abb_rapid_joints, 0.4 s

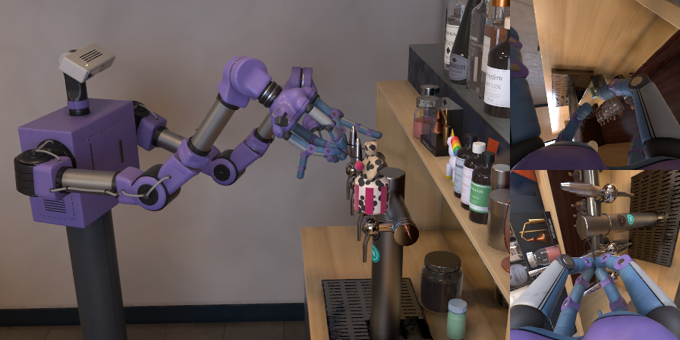R joints 84 -1 60 44 -113 -104, 881 -208 494, 78 14 -61, -55 62 -56, 5, tips 0 -12 178, 13 0 178, 0 13 178, -13 -1 178. L joints 63 0 81 73 -145 -31, 786 194 304, 52 -24 -82, 19 97 -17, 26, tips 0 22 163, 146 0 158, 0 -23 163, -144 0 160. Camera 1259 -1670 1012, -35 87 -36, 93 36 -4
T_ROB_R: MoveAbsJ [84.3,-1.2,60.2,44.1,-112.8,-103.6], vmax, fine, tool0;
T_ROB_R: g_MoveTo 5.0;
T_ROB_R: Set_thumb [0.0,-12.1,177.6];
T_ROB_R: Set_index [12.6,-0.2,177.9];
T_ROB_R: Set_middle [0.2,12.6,177.6];
T_ROB_R: Set_ring [-12.8,-0.7,177.7];
T_ROB_L: MoveAbsJ [63.3,0.0,81.0,72.5,-144.6,-31.0], vmax, fine, tool0;
T_ROB_L: g_MoveTo 25.5;
T_ROB_L: Set_thumb [0.0,22.4,162.7];
T_ROB_L: Set_index [146.0,0.0,157.5];
T_ROB_L: Set_middle [0.1,-22.7,162.7];
T_ROB_L: Set_ring [-143.6,0.0,159.8];

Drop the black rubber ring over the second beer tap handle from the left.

T_ROB_R: MoveAbsJ [82.4,-1.2,62.1,44.4,-113.2,-103.5], vmax, fine, tool0;
T_ROB_R: g_MoveTo 7.9;
T_ROB_R: Set_thumb [0.0,-14.2,177.7];
T_ROB_R: Set_index [14.9,-0.1,178.1];
T_ROB_R: Set_middle [0.3,14.9,177.8];
T_ROB_R: Set_ring [-15.0,-0.7,177.8];
T_ROB_L: MoveAbsJ [63.3,0.0,81.0,72.4,-144.6,-31.0], vmax, fine, tool0;
T_ROB_L: g_MoveTo 25.4;
T_ROB_L: Set_thumb [0.0,22.3,162.8];
T_ROB_L: Set_index [145.9,0.0,157.6];
T_ROB_L: Set_middle [0.1,-22.8,162.6];
T_ROB_L: Set_ring [-147.0,0.0,156.5];
